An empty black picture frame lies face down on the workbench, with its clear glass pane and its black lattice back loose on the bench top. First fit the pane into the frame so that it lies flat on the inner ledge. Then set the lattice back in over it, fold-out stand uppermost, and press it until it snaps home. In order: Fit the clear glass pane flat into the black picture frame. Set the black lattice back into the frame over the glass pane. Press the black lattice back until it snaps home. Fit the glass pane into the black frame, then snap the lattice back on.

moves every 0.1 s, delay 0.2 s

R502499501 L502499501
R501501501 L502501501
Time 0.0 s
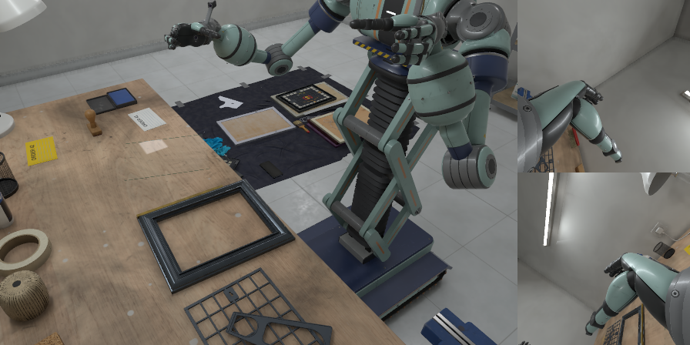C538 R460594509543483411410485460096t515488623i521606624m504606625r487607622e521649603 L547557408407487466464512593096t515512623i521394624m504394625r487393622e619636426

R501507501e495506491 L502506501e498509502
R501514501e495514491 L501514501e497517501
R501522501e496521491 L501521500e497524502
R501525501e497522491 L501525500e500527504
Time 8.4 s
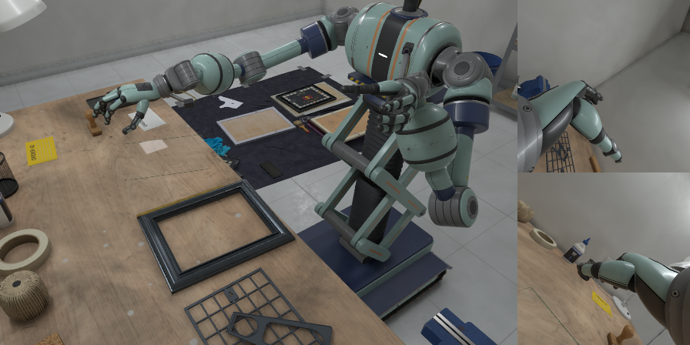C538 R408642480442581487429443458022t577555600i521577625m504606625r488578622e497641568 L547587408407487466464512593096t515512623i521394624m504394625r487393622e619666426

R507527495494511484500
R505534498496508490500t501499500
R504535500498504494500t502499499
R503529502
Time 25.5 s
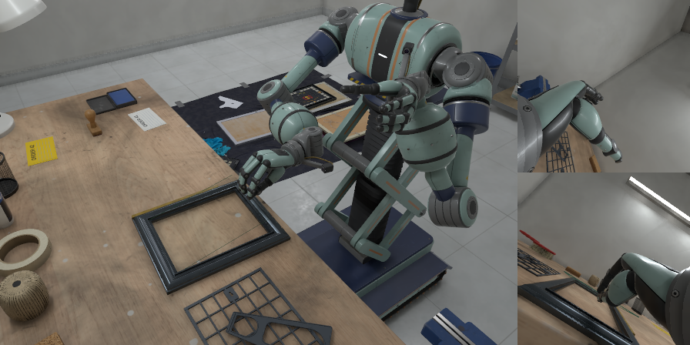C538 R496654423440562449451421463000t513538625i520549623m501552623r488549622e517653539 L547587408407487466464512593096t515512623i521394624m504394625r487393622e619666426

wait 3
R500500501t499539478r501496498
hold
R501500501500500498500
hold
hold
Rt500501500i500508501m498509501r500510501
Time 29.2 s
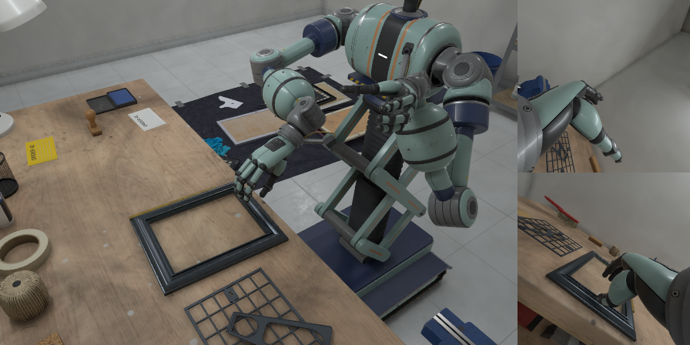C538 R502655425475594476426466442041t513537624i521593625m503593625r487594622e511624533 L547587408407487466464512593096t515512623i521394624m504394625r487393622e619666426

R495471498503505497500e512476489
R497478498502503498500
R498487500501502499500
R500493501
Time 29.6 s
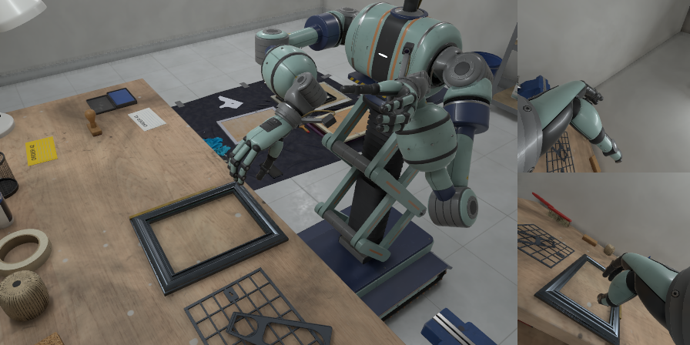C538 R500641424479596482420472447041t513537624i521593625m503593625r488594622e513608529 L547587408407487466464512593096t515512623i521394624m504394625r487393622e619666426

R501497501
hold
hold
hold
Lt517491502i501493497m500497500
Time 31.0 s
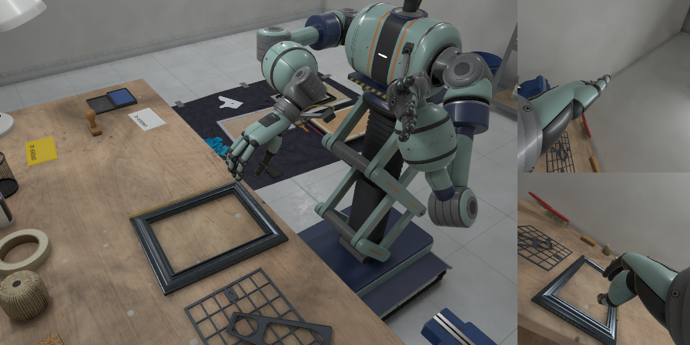C538 R499639424479596483419473447041t513537624i521593625m503593625r488594622e515606528 L547587408407487466464512593031t562400577i526360602m504348603r483359601e619666426

Lt479539507i496577513m502594469r506594477
Lt468544495i499550501m503559450r506569450
Lt477531493i499521497r503526455
Lt487515494i500505499m501503487
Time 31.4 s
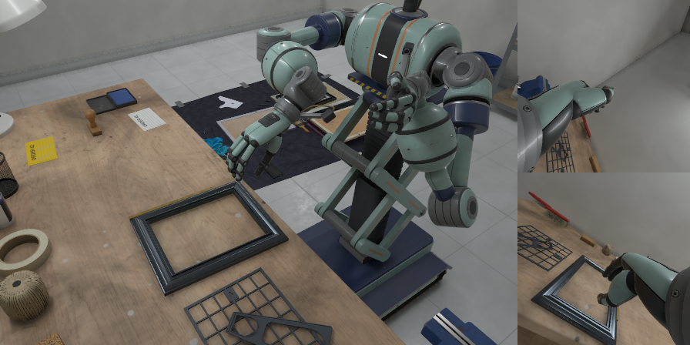C538 R499639424479596483419473447041t513537624i521593625m503593625r488594622e515606528 L547587408407487466464512593000t546424589i517426629m504438611r487434612e619666426

Lt495504498i500504499m500500496r500500494
R501499503 L501499500500500499500t498502499i500503499
R498496512 L498503496498502495500t497503499i500503499m500500499
R494493523499499501500 L494508492496504489500t498502499i500503499
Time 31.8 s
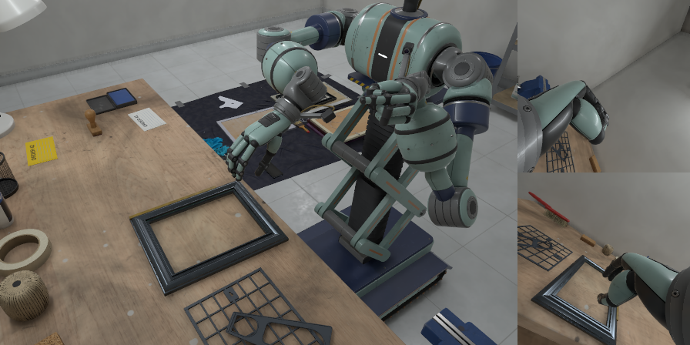C538 R499639424479596483419473447041t513537624i521593625m503593625r488594622e515606528 L547587408407487466464512593000t524453581i517448626m506456575r490460567e619666426

R489490534498498502500 L490514487494505482500i500501500
R487488543498498503500 L486517484492506477500e529484484
R485487548498498503500 L484519482491508475500e528479483
R485487549499497503500 L484520482492508475500e522478485
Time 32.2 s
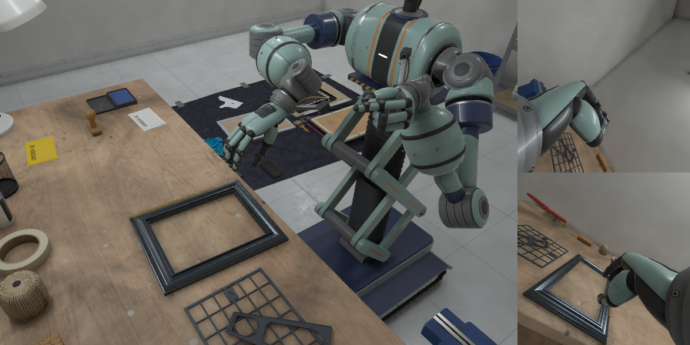C538 R496636432478596481421471447041t513537624i521593625m503593625r488594622e507606536 L543591405404500471471522593000t521456580i517453624m506456574r490460566e626664423

R484490549499497503500 L484520482492508475500e515477486
R483491549498498503500e481501547 L484519482491508475500e507476488
R482494549499498503500e484503548 L483522482491508475500e501478490
R481494549499498504500e487505550 L481524481491508475500e495479491
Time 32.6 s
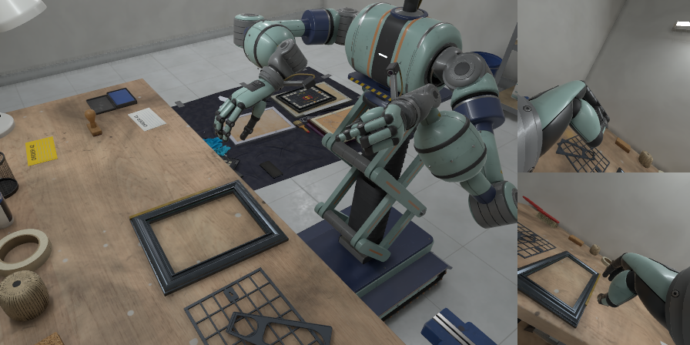C538 R489631452473594477424465445041t513537624i521593625m503593625r488594622e496605557 L536601397408532479494541591000t521456580i517452625m506456574r490460566e638654416

R481497548498497503500e491507550 L480528480492507475500
R480499548498497503500 L479532479492507475500
R480500546499498503500 L477536479492508476500
R481501543499498503500 L476540478492507477500
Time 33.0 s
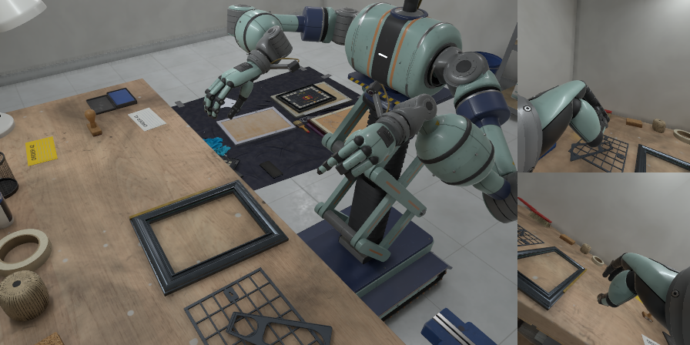C538 R481629473469591473428459443041t513537624i521593625m503593625r488594622e491606580 L528614389424562482521550584000t521456580i517452625m506456574r490460566e639645411

R484501537499498503500 L476543478492507478500
R487501530499499502500 L477544479493506480500
R491501521499499501500e503505521 L477545480493505482500
R495500513e502502511 L479544481494505484500
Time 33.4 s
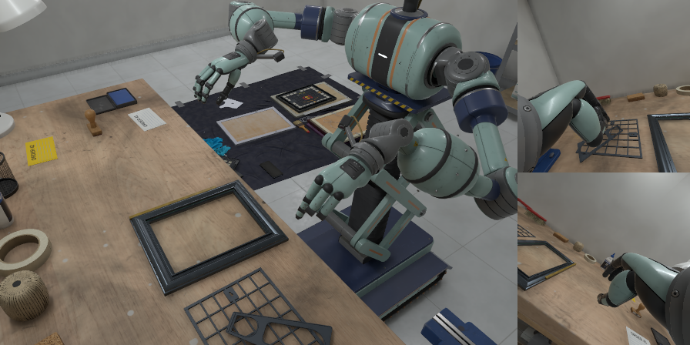C538 R472630491466589470432455442041t513537624i521593625m503593625r488594622e491609602 L518632379447583481547548574000t521456580i517452625m506456574r490460566e632641411

R498499507500500501500e500502503 L482537484495504488500
Re499503496 L486534488496503490500
R501497500 L490520492497502494500
L495515496499501496500
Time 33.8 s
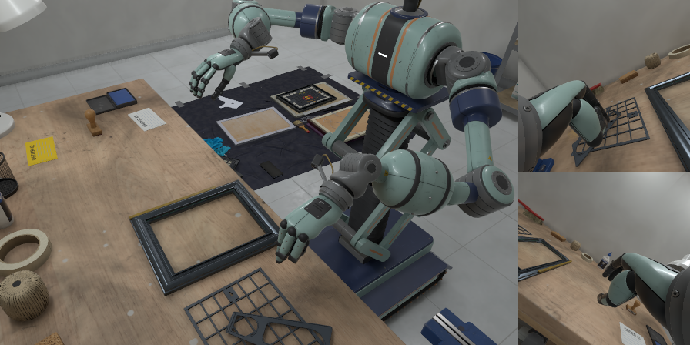C538 R469631497465589469434453442041t513537624i521593625m503593625r488594622e493610610 L510651370467591477563540566000t521456580i517452625m506456574r490460566e622642412

L498503499
hold
hold
L502499501
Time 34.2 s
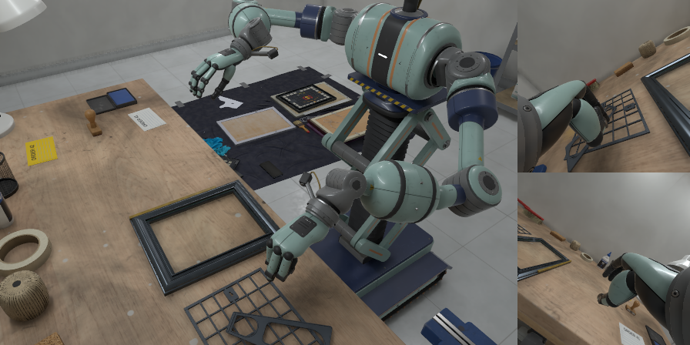C538 R469630497465588469434453442041t513537624i521593625m503593625r488594622e493610610 L507658367473593475567537564000t521456580i517452625m506456574r490460566e617642413

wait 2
L502498501
hold
L502498502
hold
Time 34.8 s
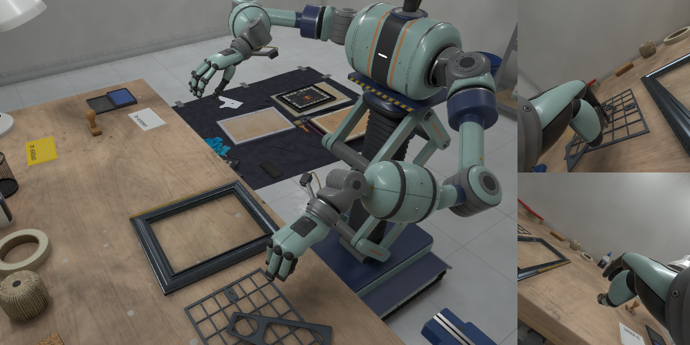C538 R469630497465588469434453442041t513537624i521593625m503593625r488594622e493610610 L507658367473593475567537564000t521456580i517452625m506456574r490460566e617642413

L502499501
hold
L502505501
L502515501
L502522501
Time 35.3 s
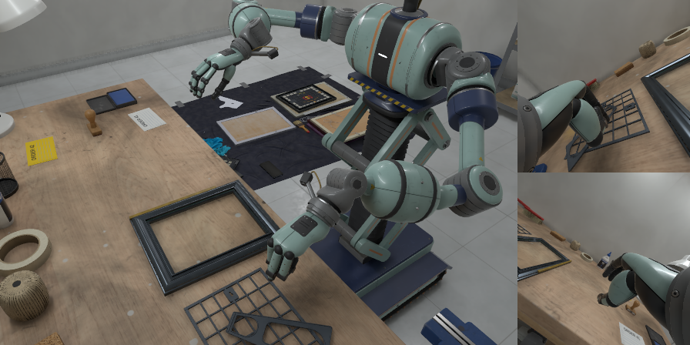C538 R469630497465588469434453442041t513537624i521593625m503593625r488594622e493610610 L507658368472593475567537564000t521456580i517452625m506456574r490460566e618642413

L502522501
L504517501
L507512502500499500500
L513506502500498499500e499502501
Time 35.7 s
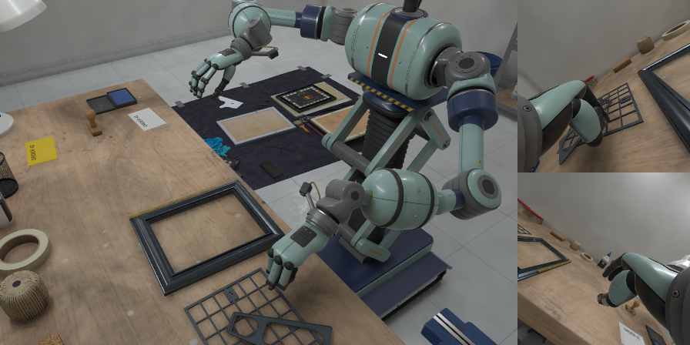C538 R469630497465588469434453442041t513537624i521593625m503593625r488594622e493610610 L507666367473593475567537564000t521456580i517452625m506456574r490460566e619646414

L519502502501495499500e503499499
L524501503503493498500
L528501503504491497500
L529501503504490497500i500502499
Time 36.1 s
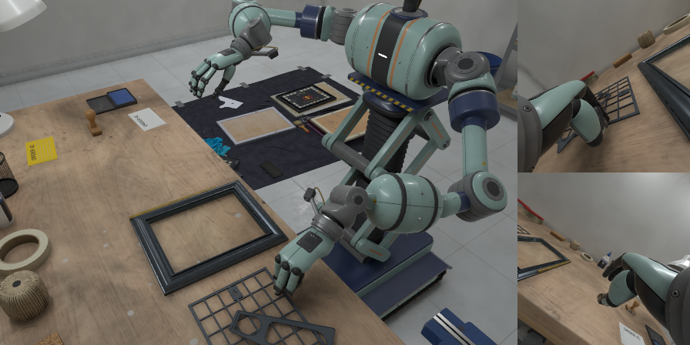C538 R469630497465588469434453442041t513537624i521593625m503593625r488594622e493610610 L512669368474593474565537566000t521456580i517451625m506456574r490460566e623647414

L529501503503490497500
L527501503503491497500
L521501503503494497500i501504499
L513502502502496498500
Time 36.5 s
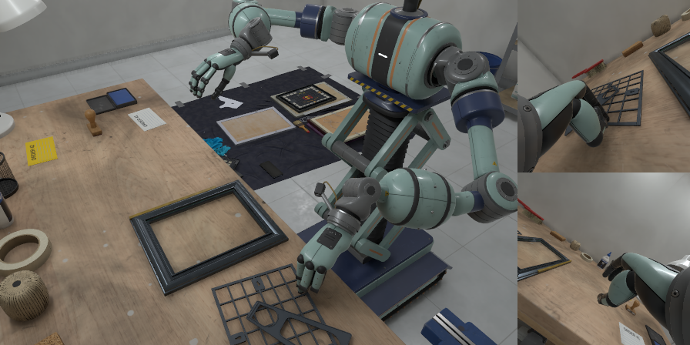C538 R469630497465588469434453442041t513537624i521593625m503593625r488594622e493610610 L523669369481595475556532576000t521456580i517451625m506456574r490460566e630647413

L506502501
Li500502499
L502502501501500499500i500502499
hold
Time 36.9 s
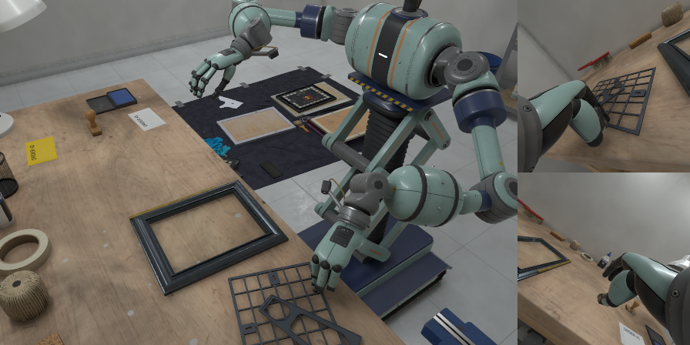C538 R469630497465588469434453442041t513537624i521593625m503593625r488594622e493610610 L529669369484596476552529581000t521456580i518452625m506456574r490460566e633647412

L501501501i500501500
L501500501i500501500
L500495501i499500500
L499488502501499500500i500499500
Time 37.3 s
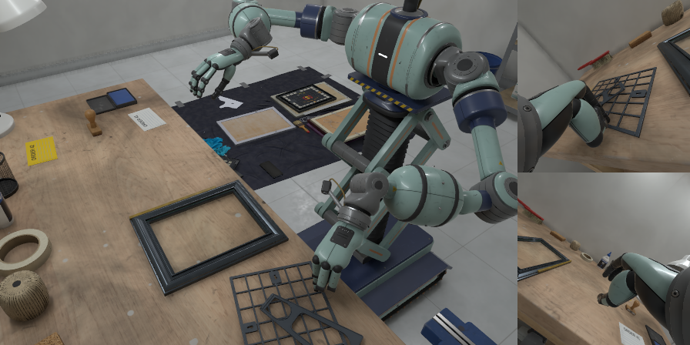C538 R469630497465588469434453442041t513537624i521593625m503593625r488594622e493610610 L529669369485596477552528581000t521456580i518454624m506456574r490460566e633646412

L498479502502496500500
L498475501503493500500
L498478501502493499500
L500485500502495499500
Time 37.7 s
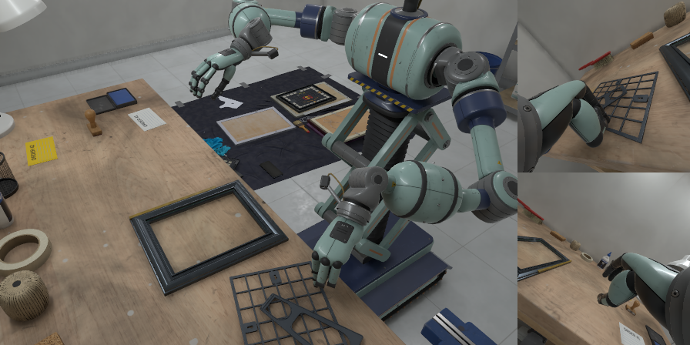C538 R469630497465588469434453442041t513537624i521593625m503593625r488594622e493610610 L529664370486596478550526583000t521456580i518455624m506456574r490460566e630645412

L501492500501497500500
Li500498501
hold
hold
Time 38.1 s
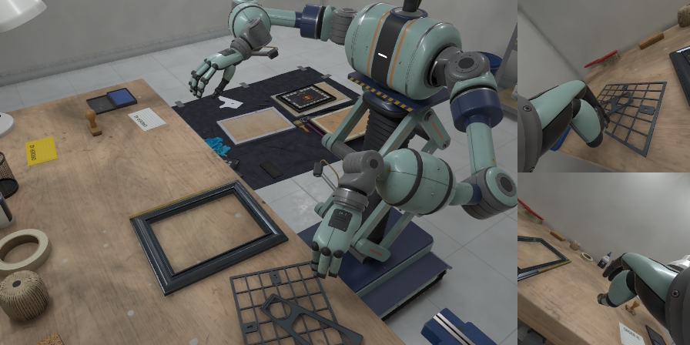C538 R469630497465588469434453442041t513537624i521593625m503593625r488594622e493610610 L528658369488597479543524587000t521457580i518455623m506456574r490460566e625643412

Lt500499501i499497501
Lt499499513i497485504
Lt497514535i497465504
Lt494542541i498456501
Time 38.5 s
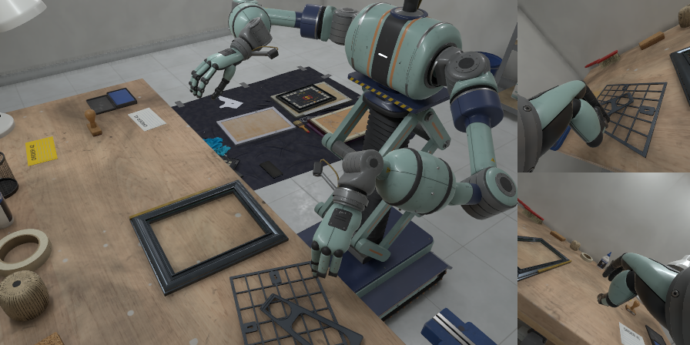C538 R469630497465588469434453442041t513537624i521593625m503593625r488594622e493610610 L528658369488597479543524587000t521456580i518453624m506456574r490460566e625643412

Lt495553527i500460497
Lt498537509i501471495
Lt499519499i500484496
Lt500508498
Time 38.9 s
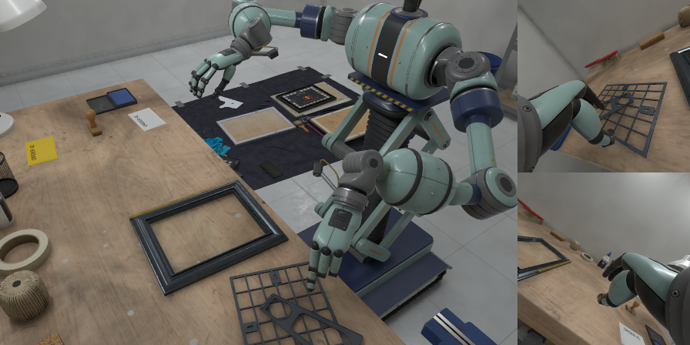C538 R469630497465588469434453442041t513537624i521593625m503593625r488594622e493610610 L528658369488597479543524587043t516492625i515411628m506456574r490460566e625643412

hold
L501500501500499500500t500496501i500503501
L499501501502495500500t500491501i500506501
L496502501504490500500t500488501i500509501
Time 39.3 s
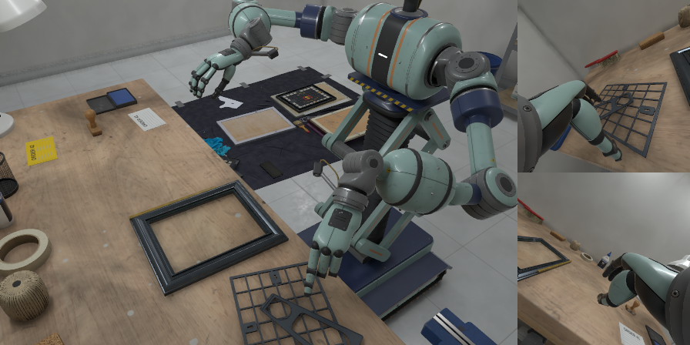C538 R469630497465588469434453442041t513537624i521593625m503593625r488594622e493610610 L528658369488597479543524587070t515511623i515395624m506456574r490460566e625643412

L494504501506485499500t500489499i500510500
L493506501507481498500t500491495i500510498
L492506500507479498500t500490488i500510492
L492506500507479499500t500489484i500509487
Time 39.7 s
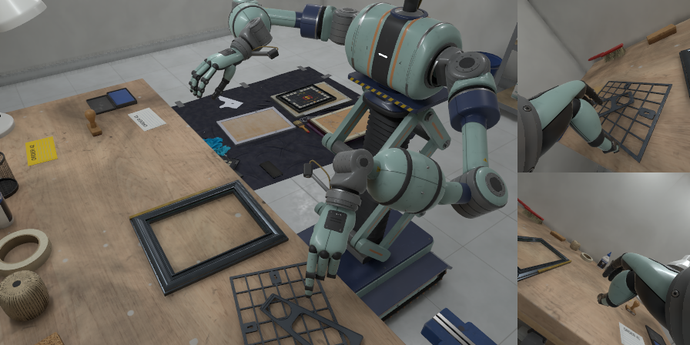C538 R469630497465588469434453442041t513537624i521593625m503593625r488594622e493610610 L526659369491598483531519593053t515499624i515405625m506456574r490460566e619643413

L493506501508479499500t500495491i501507487
L494506501507481499500t500497494i500503493
L495504501506483499500t500497499i500502501
L496504502505487499500t501490497i501509500m500500498r500500498
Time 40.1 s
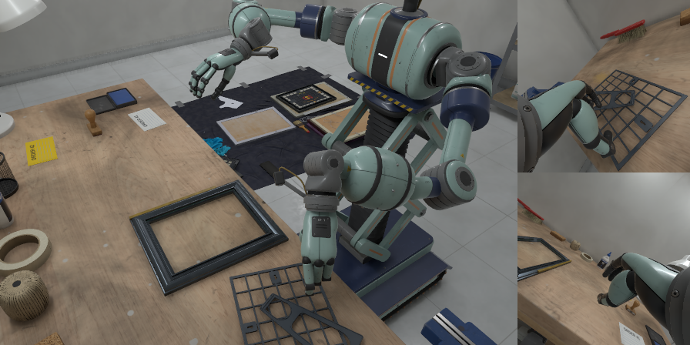C538 R469630497465588469434453442041t513537624i521593625m503593625r488594622e493610610 L523662369497600492500508600033t516486610i516419612m506456574r490460566e604641418

L498502502503491499500t500499500i500502499m499500500r500500499
L500501501502494499500t500495499i501506496m500500498r500500498
L501500501501497500500t500505500i500496497m500500501r500500501
hold
